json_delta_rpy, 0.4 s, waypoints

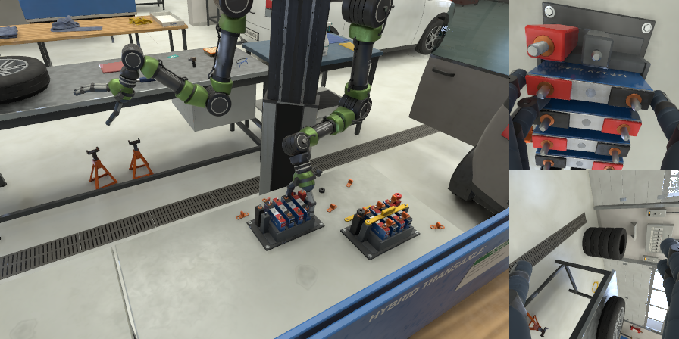R 337 -672 388, 44 -76 -47, 24 -41 88, 126, tips 0 -75 146, 12 74 147, -12 74 147. L 349 103 97, 0 -2 -100, 73 69 -1, 112, tips 0 66 146, 12 -72 146, -12 -54 150. Base. Camera 1259 94 911, -79 -15 -60, -20 98 3

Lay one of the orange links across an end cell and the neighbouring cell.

{"right": {"position": {"x": 0.2, "y": 0.1, "z": 0.0}, "index": {"index_x": 0.0, "index_y": -0.1, "index_z": 0.0}, "middle": {"middle_x": 0.0, "middle_y": -0.1, "middle_z": 0.0}}, "left": {"position": {"x": 0.0, "y": 0.4, "z": 18.7}, "rotation": {"roll": 0.0, "pitch": 0.1, "yaw": 0.0}, "grip": 1.00, "thumb": {"thumb_x": 0.0, "thumb_y": 8.8, "thumb_z": 0.1}, "index": {"index_x": 0.0, "index_y": -2.5, "index_z": 0.0}, "middle": {"middle_x": 0.0, "middle_y": -19.6, "middle_z": -2.2}}}
